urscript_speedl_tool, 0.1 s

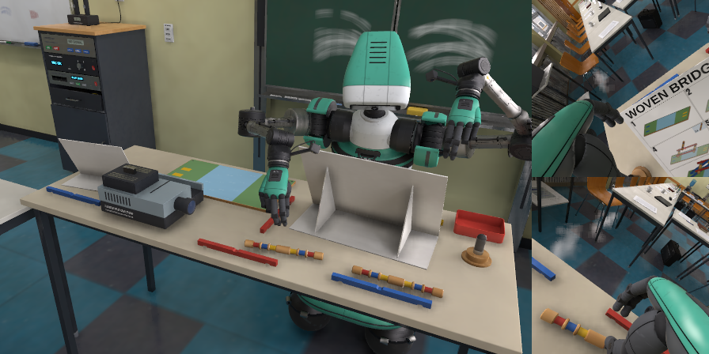R 61 606 1046, 15 99 -5, -30 0 -95, 34, tips 15 22 125, 24 71 125, 7 71 125, -10 40 66, -21 39 60. L 505 413 1096, 0 100 0, 41 0 91, 82, tips 15 3 124, 23 -92 125, 6 -97 125, -10 -40 67, -21 -39 60. Base. Camera 715, 1 42 91, 100 -2 0

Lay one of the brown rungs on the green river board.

speedl(in_tool([-0.018, -0.004, 0.109, -0.03, 0.16, 0.01]), a=5) # right
rq_move(165) # right
set_thumb([0.000, 0.000, 0.000]) # right
set_index([0.000, 0.000, 0.000]) # right
set_middle([0.000, 0.000, 0.000]) # right
set_ring([0.000, 0.000, 0.000]) # right
set_little([0.000, 0.000, 0.000]) # right
speedl(in_tool([-0.161, -0.132, 0.095, -0.06, 0.08, -0.04]), a=5) # left
rq_move(93) # left
set_thumb([0.001, -0.033, 0.002]) # left
set_index([0.000, 0.061, -0.002]) # left
set_middle([0.000, 0.046, 0.000]) # left
set_ring([0.000, 0.000, 0.000]) # left
set_little([0.000, 0.000, 0.000]) # left
set_base([0.000, 0.000, 0.00])
